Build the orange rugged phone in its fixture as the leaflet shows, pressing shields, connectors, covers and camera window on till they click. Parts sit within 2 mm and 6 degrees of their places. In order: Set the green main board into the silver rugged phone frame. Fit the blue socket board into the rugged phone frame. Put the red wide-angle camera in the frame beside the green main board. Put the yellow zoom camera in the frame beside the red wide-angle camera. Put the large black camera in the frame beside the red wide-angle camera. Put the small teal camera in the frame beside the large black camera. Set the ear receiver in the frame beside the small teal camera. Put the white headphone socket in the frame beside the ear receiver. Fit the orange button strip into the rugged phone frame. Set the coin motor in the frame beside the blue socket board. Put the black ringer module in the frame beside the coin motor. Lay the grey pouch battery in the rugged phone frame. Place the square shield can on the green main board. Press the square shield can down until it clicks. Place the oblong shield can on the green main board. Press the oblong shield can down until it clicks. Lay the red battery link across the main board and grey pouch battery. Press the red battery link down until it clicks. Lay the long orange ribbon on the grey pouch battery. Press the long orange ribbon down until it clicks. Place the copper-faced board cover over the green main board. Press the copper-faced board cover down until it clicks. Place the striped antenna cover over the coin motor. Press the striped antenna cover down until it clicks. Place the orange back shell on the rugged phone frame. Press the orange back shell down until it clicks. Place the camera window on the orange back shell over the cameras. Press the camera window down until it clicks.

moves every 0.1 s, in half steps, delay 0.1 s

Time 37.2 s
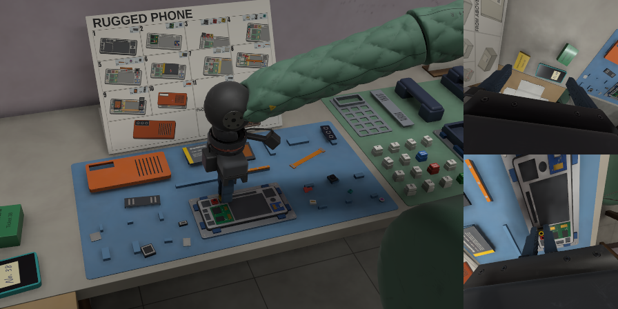C540 R506686436500600500530500405012e626590446 L379635399500600500589500546110e369603275

R503500500
hold
hold
hold
hold
R503496500
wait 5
R503500497
hold
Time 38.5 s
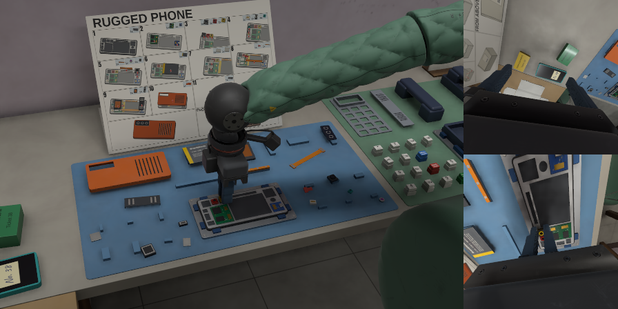C540 R506687436500600500530500405012e626591446 L379635399500600500589500546110e369603274

R503502500
hold
R502500499
hold
hold
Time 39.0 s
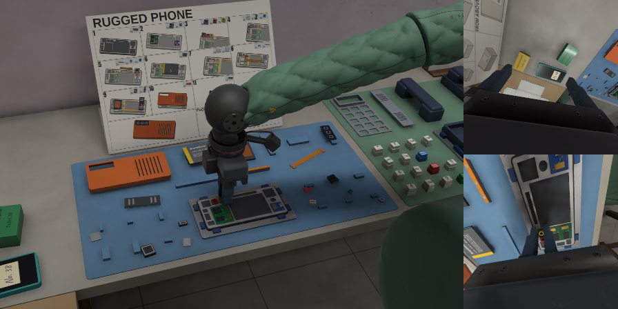C540 R506687436500600500530500405012e626591446 L379635399500600500589500546110e369603274

hold
R503498500500498500504
hold
hold
R503488497
R507478499
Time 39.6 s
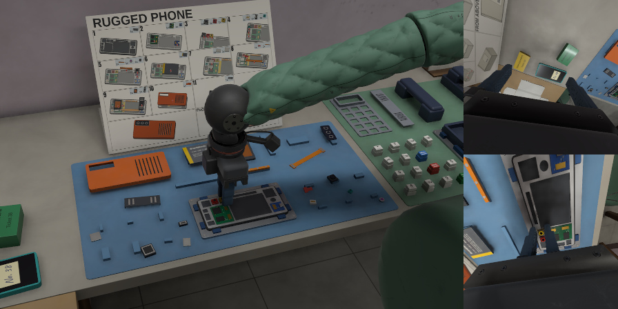C540 R506687436500600500531500405016e626591446 L379635399500600500589500546110e369603274

R526472507
R551472517500498500509
R581474526500494500500e575502487
R601482533500492500500e594508481
R610488535500492500500e606514477
